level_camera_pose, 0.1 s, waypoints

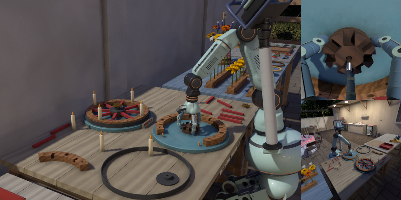R 214 713 1549, 0 100 0, -15 0 99, 86, tips 0 -54 147, 42 25 146, -44 25 147. Base. Camera 753, 0 34 94, 100 -1 0
R553678637500600500485500599086t500500500i500500500m500500500 B500500500

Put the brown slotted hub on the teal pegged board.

R553679637500600500484500599073t500499500i501500500m499500500
